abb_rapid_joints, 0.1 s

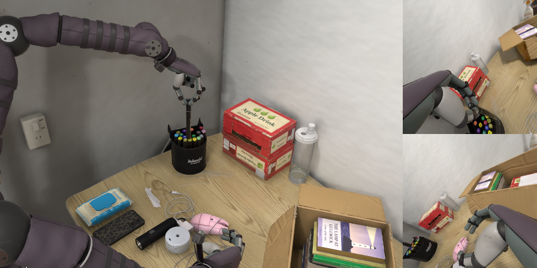R joints -33 63 -20 89 -74 -47 127, 641 246 205, -38 86 -35, 92 31 -22, 46, tips 15 12 139, 24 72 140, 7 73 140, -9 32 70, -22 32 63. L joints 90 16 60 88 -27 35 -5, 490 673 328, 5 -1 -100, -92 -38 -4, 3, tips 15 -32 139, 23 -47 140, 6 -54 140, -9 -36 57, -23 -35 52. Torso joints 519. Camera 721 -444 1016, -13 80 -58, 98 17 1
T_ROB_R: MoveAbsJ [-32.7,63.1,-20.2,89.5,-74.2,-47.5,126.6], vmax, fine, tool0;
T_ROB_R: g_MoveTo 45.6;
T_ROB_R: Set_thumb [14.8,11.5,139.3];
T_ROB_R: Set_index [24.1,71.8,140.1];
T_ROB_R: Set_middle [6.5,72.5,140.4];
T_ROB_R: Set_ring [-8.9,32.4,69.8];
T_ROB_R: Set_little [-22.1,31.7,62.7];
T_ROB_L: MoveAbsJ [89.6,16.1,60.1,88.2,-27.2,35.2,-5.5], vmax, fine, tool0;
T_ROB_L: g_MoveTo 3.4;
T_ROB_L: Set_thumb [15.0,-32.1,139.2];
T_ROB_L: Set_index [23.3,-47.0,139.8];
T_ROB_L: Set_middle [5.6,-53.9,140.3];
T_ROB_L: Set_ring [-8.8,-36.4,57.0];
T_ROB_L: Set_little [-23.4,-35.4,51.5];
Set_torso [519.3];

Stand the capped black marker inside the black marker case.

T_ROB_R: MoveAbsJ [-32.7,63.1,-20.2,89.4,-74.2,-47.5,126.6], vmax, fine, tool0;
T_ROB_R: g_MoveTo 46.1;
T_ROB_R: Set_thumb [15.4,10.9,139.3];
T_ROB_R: Set_index [24.1,71.6,140.1];
T_ROB_R: Set_middle [6.4,73.2,140.8];
T_ROB_R: Set_ring [-8.9,32.4,69.9];
T_ROB_R: Set_little [-22.0,31.7,62.8];
T_ROB_L: MoveAbsJ [82.3,18.0,50.8,85.8,-38.2,33.1,5.3], vmax, fine, tool0;
T_ROB_L: g_MoveTo 0.0;
T_ROB_L: Set_thumb [13.0,-43.1,136.2];
T_ROB_L: Set_index [22.3,-44.0,138.8];
T_ROB_L: Set_middle [5.6,-43.9,135.3];
T_ROB_L: Set_ring [-8.8,-36.5,56.9];
T_ROB_L: Set_little [-23.2,-34.9,52.1];
